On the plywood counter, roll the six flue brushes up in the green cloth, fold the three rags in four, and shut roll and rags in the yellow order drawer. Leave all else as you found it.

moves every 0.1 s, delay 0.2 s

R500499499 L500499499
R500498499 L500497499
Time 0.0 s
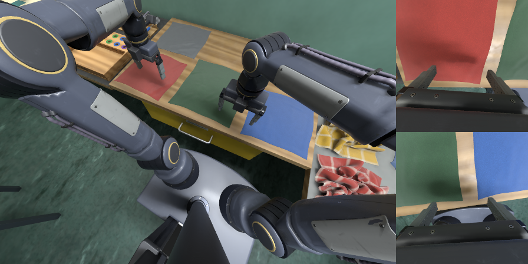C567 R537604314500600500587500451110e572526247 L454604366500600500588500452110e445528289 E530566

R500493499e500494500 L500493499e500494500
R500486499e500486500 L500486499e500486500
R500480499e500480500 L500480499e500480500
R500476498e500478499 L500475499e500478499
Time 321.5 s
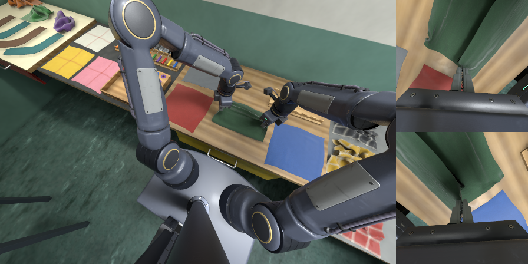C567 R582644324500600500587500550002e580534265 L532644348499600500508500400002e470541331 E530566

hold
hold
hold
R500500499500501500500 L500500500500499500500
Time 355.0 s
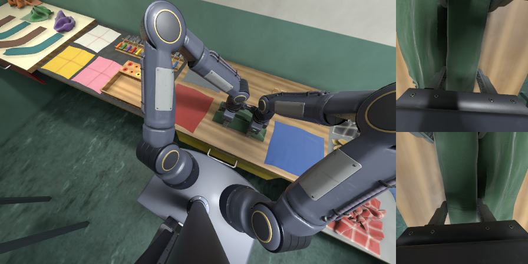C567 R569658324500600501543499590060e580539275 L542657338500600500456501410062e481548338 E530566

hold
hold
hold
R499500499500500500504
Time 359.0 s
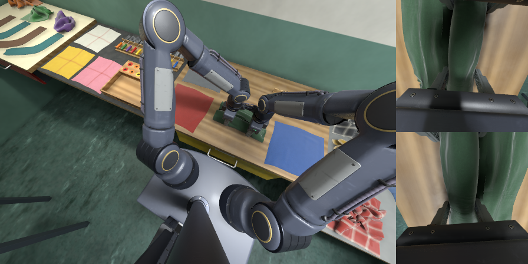C567 R569658324500600500543500590053e580539275 L542656339501600502457503410053e481547337 E530566

R500499499500500500494 L497508496497500502504
L498508496497500502504
L498509497498500502504
R500500500500500500494 L499509498498500501504
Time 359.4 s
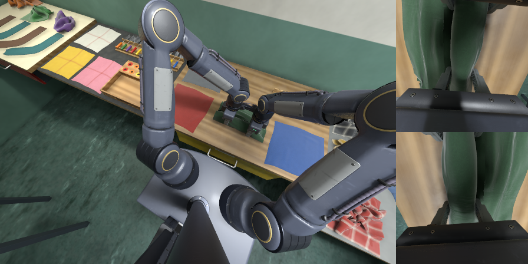C567 R569658324500600500543500590049e580539275 L542656338501600502457502410041e481547338 E530566

L498509499499500501504
L498509499499500501504
hold
R499499499500499500494
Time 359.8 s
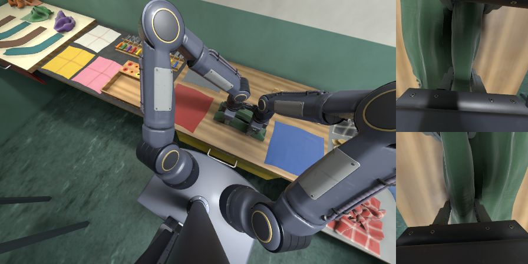C567 R569658325500600500544500590048e580540276 L542656338501600501457502410033e481547338 E530566

hold
hold
hold
hold
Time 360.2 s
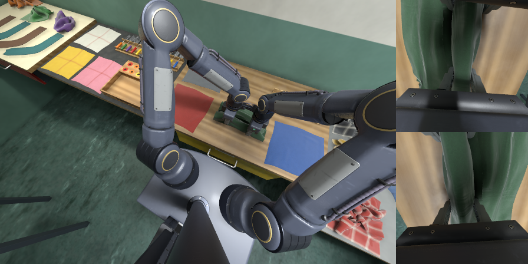C567 R569658325500600500544500590047e580540276 L542656338501600501457502410033e481547338 E530566

hold
hold
hold
hold
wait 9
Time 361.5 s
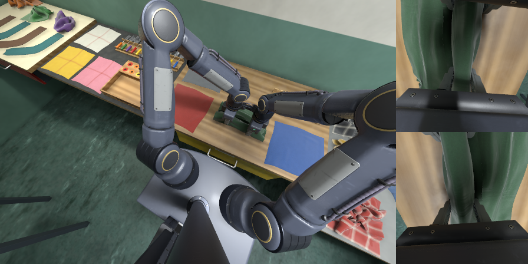C567 R569658325500600500544500590047e580540276 L542656338501600501457502410033e481547338 E530566

hold
hold
hold
hold
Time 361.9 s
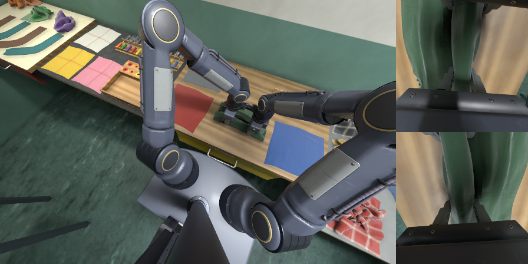C567 R569658325500600500544499590047e580540276 L542656338501600501457502410033e481547338 E530566

hold
hold
hold
hold
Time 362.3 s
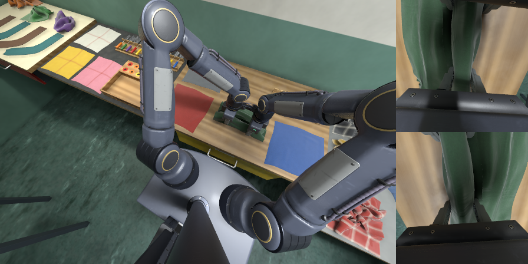C567 R569658325500600501544499590047e580540276 L542656338501600501457502410033e481547338 E530566

hold
hold
hold
hold
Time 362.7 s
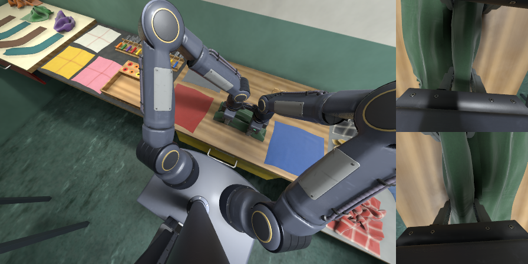C567 R569658325500600501544499590047e580540276 L542656338501600501457502410033e481547338 E530566

hold
hold
hold
hold
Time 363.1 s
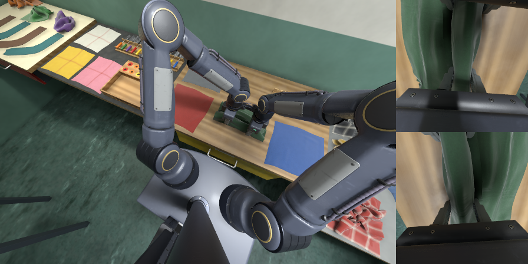C567 R569658325500600501544499590047e580540276 L542656338501600501457501410033e481547338 E530566

hold
hold
hold
hold
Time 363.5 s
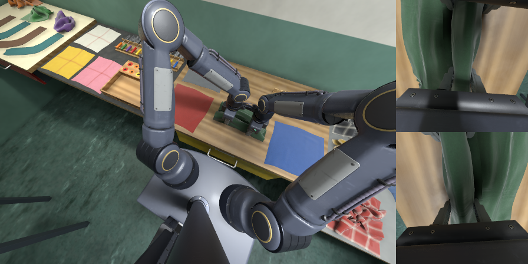C567 R569658325500600501544499590047e580540276 L542656338501600501457501410033e481547338 E530566

hold
hold
hold
hold
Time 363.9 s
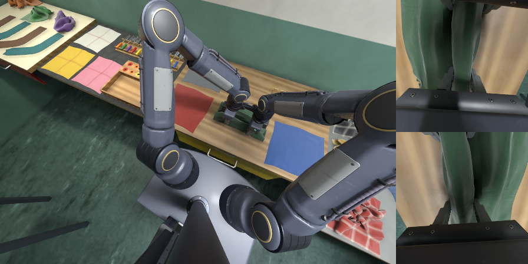C567 R569658325500600501544499590047e580540276 L542656338501600501457501410033e481547338 E530566

hold
hold
hold
R498499498500499501504
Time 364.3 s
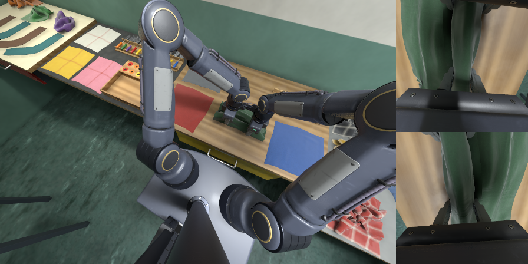C567 R569658325500600501544499590047e580540275 L542656338501600501457501410033e481547338 E530566

hold
R498499498499499500500
hold
hold
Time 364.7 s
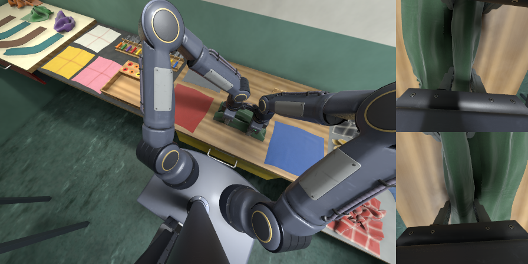C567 R569658325500600501544499590046e580539275 L542656338501600501457501410033e481547338 E530566

hold
hold
hold
hold
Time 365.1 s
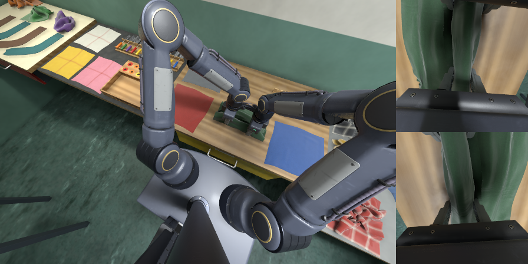C567 R569658325501600501544499590046e580539275 L542656338501600501457501410033e481547338 E530566

hold
hold
hold
hold
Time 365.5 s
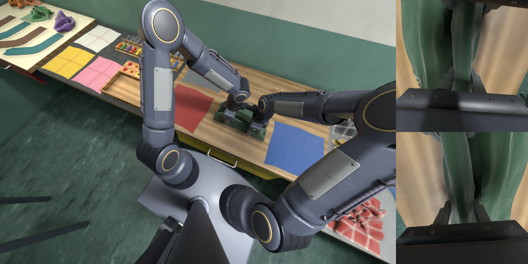C567 R569658325501600501544499590046e580539275 L542656338501600501457501410033e481547338 E530566

hold
hold
hold
hold
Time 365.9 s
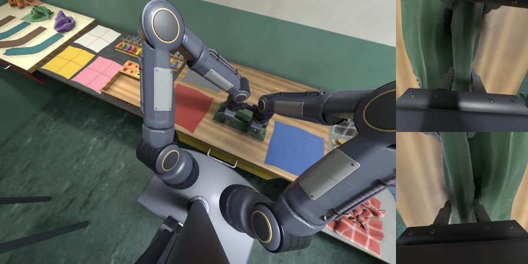C567 R569658325501600501544499590046e580539275 L542656338501600501457501410033e481547338 E530566

hold
hold
hold
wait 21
R499500498
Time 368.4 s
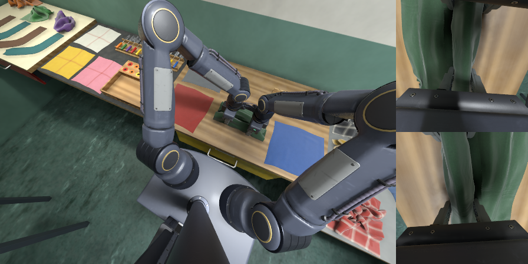C567 R569658325501600500544499590046e580539275 L542656338501600501457501410033e481547338 E530566

hold
hold
hold
hold
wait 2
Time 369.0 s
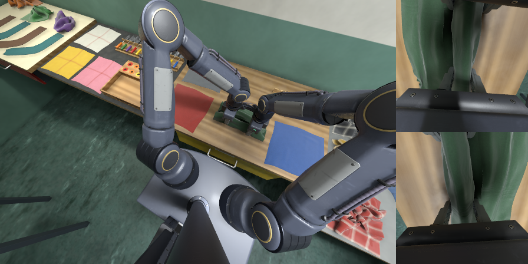C567 R569658325501600501544499590046e580539275 L542656338501600501457501410033e481547338 E530566

hold
hold
hold
hold
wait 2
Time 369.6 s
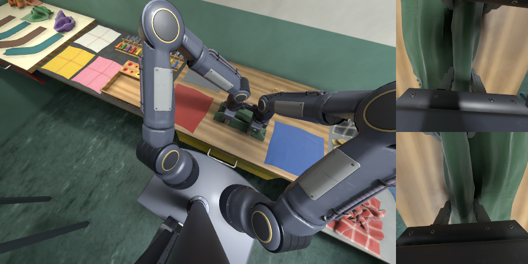C567 R569658325501600501544499590046e580539275 L542656338501600501457501410033e481547338 E530566

R499500498500499501504
hold
hold
hold
hold
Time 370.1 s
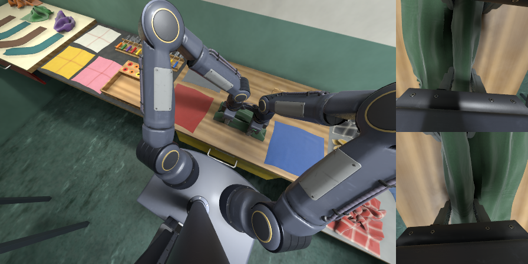C567 R569658325500600501544499590045e580539275 L542656338501600501457501410033e481547338 E530566

R498500498499498500500
hold
hold
hold
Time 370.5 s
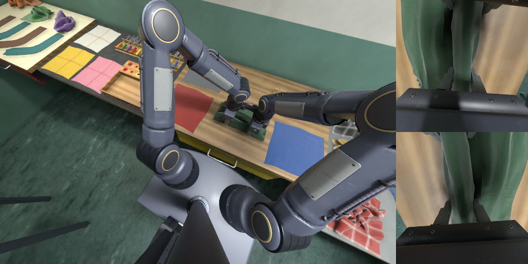C567 R569658325500600501544499590045e580539275 L542656338501600501457501410033e481547338 E530566

hold
hold
hold
hold
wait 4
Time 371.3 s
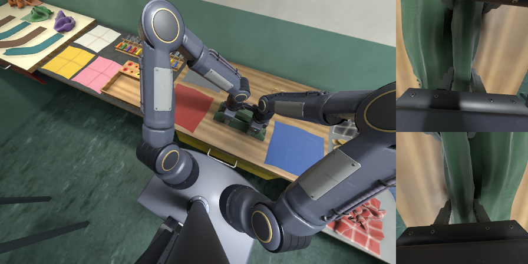C567 R569658325500600501544499590045e580539275 L542656338501600501457501410033e481547338 E530566

hold
hold
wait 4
R499500498499499501504
hold
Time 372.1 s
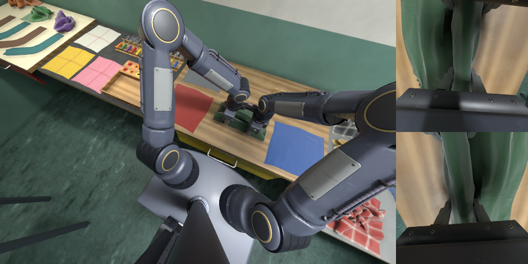C567 R569658325500600501544499590045e580539275 L542656338501600501457501410033e481547338 E530566

hold
hold
hold
hold
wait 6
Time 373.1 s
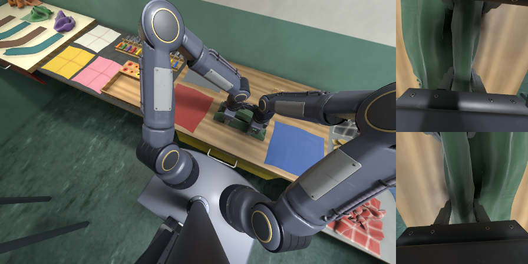C567 R569658325500600501544499590045e580539275 L542656338501600501457501410033e481547338 E530566

hold
hold
hold
hold
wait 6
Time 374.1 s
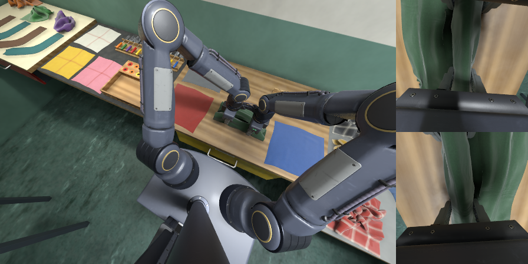C567 R569658325500600501544499590044e580539275 L542656338501600501457501410033e481547338 E530566

hold
hold
hold
hold
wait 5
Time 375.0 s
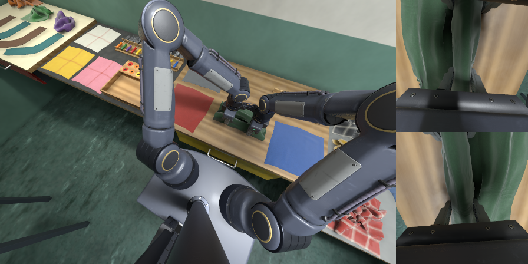C567 R569658325500600501544499590044e580539275 L542656338501600501457501410033e481547338 E530566

hold
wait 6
R498500498499499500504
hold
hold
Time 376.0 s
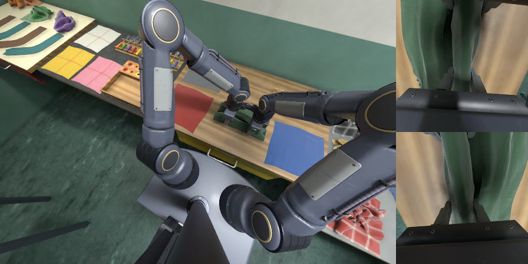C567 R569658325500600501544499590044e580539275 L542656338501600501457501410033e481547338 E530566

hold
hold
hold
hold
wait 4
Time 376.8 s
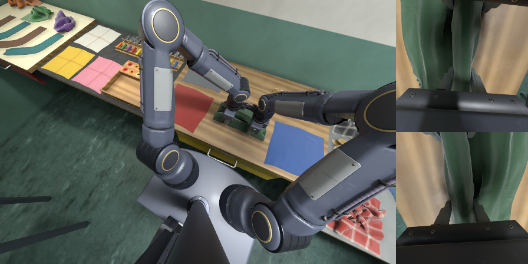C567 R569658325500600500544499590044e580539275 L542656338501600501457501410033e481547338 E530566

hold
hold
hold
hold
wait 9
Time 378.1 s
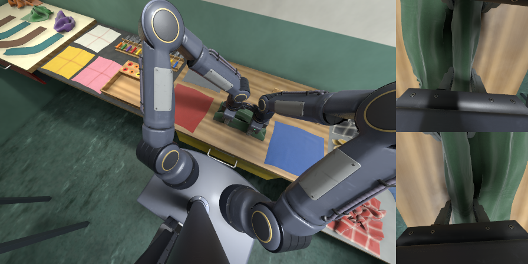C567 R569658325500600500544499590043e580539275 L542656338501600501457501410034e481547338 E530566

hold
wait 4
R498501498500499501504
hold
R498500498499499500512 L498509498499500501522
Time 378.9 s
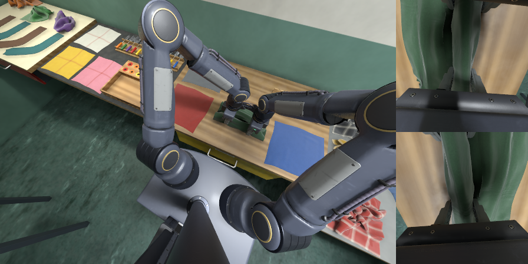C567 R569658325500600501544499590043e580539275 L542656338501600501457501410034e481547338 E530566

R498500496499499500500 L498509497
R497500495 L497509495
R497500495 L495509492499499501500
R497499495 L495508492
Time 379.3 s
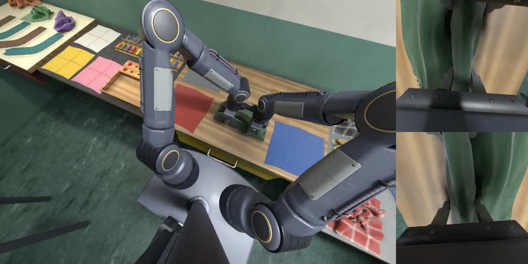C567 R569658324500600500543499590056e580539275 L542656338501600501456501410043e481547337 E530566

R498499496 L495508494
hold
hold
L497507497498500502497
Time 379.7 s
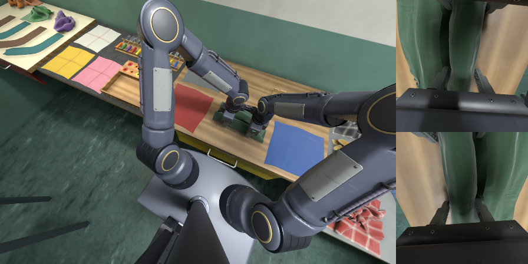C567 R568658323500600500543500590056e580539274 L541656336502600502457503410056e480546337 E530566

L497507497498500502496
L498507497498500502509
hold
hold
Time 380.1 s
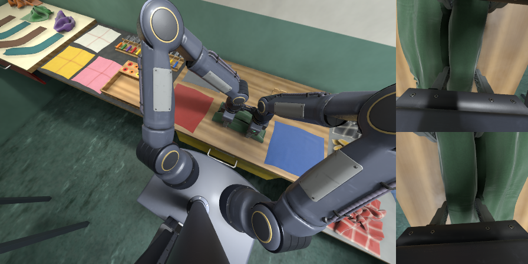C567 R568658323500600500543500590055e580539274 L541656336501600503457503410052e481546336 E530566

R500496499 L498504497
R500492499 L498499497
R499486499 L498492497
R499480500 L499484498
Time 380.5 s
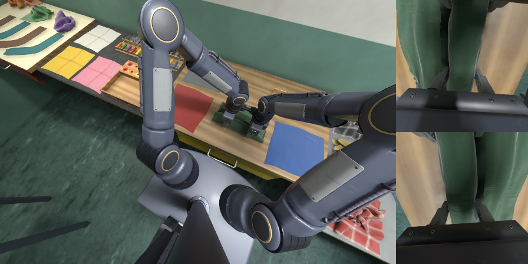C567 R568656322500600500543500590055e580538273 L541655336501600502457502410055e480546336 E530566

R500474499 L500475498
R501471500500501500500 L500471500499499500500
R507476504500505500500 L499476507499495500500
R514484509500510500500 L499484516500490500500
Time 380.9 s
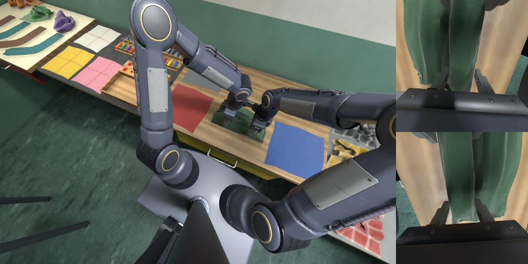C567 R568646323500600500544500590055e580535266 L540647336500600500458500409055e476543333 E530566

R521494513500514500500 L499493524500486500500
R524499516500517500500 L499499528500483500500
R526502518500518500500 L499502529500482500500
R525502517500518500500 L499502529500482500500
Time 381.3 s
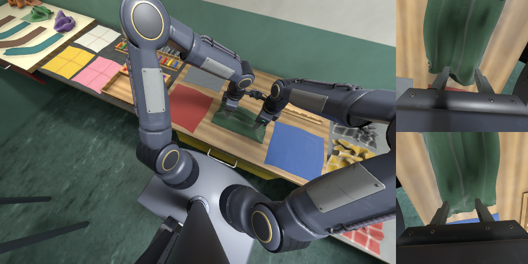C567 R576642328500600500560500580055e582535267 L540642345500600500475500403055e474543333 E530566

R526502516500519500500 L499502529500482500500
R525502517500519500500 L498502529501481500500
R524503516500517500500 L498503526501482500500
R520504514501516499500 L499504523500484500500e503509509
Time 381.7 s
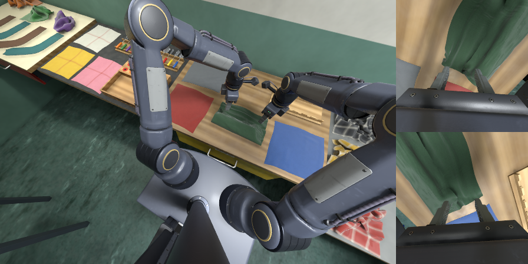C567 R587643336500600500579501561055e583539272 L539643357500600500502500400055e475545335 E530566

R515506509501515499500 L499506517500486500500e504509509
R509509506500513500500 L500509511500487500500
R505510502500510500500 L500511504501489500500
R502511500500508500500 L500511500501492500500
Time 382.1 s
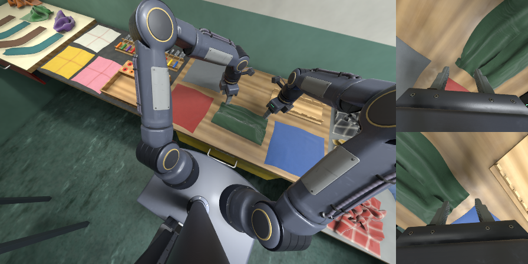C567 R593646340500600500590500543055e584542277 L539646365500600500523500403055e477548338 E530566

R499508499501506500500 L499508499500494500500
R499506499500504500500 L500505499500496500500
R499503499500502500500 L500502499
hold
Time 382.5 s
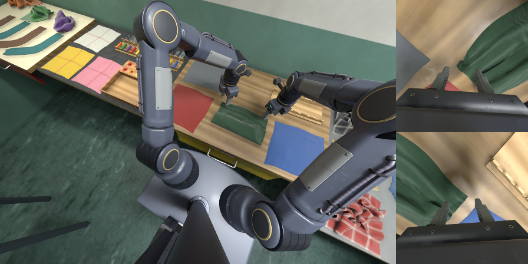C567 R594650341500600500594500534055e584544279 L539650366500600500533500406055e478549339 E530566

R500499499
hold
R500500499500500500472 L499500499500500500472
R500502499 L500502499
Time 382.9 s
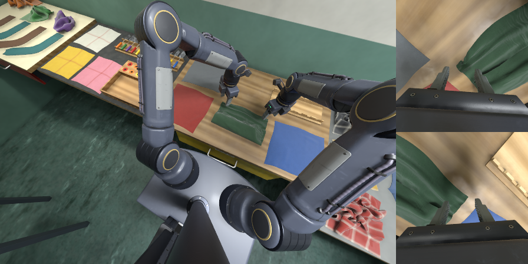C567 R594650341500600500594500533055e584544279 L539650365500600500533500406055e478549339 E530566

R499504499 L500504499
R499506499 L501506500
R499507499 L501507499
R499509499 L501509499
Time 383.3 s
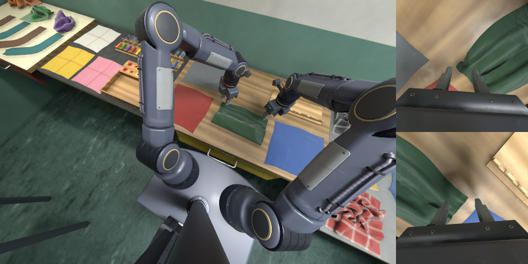C567 R593652341500600500594500533055e584544280 L539652365500600500533500406028e479550340 E530566

R499510499 L500510499
R499510499 L500510499
R499509499 L501508499
R499507499 L501507499
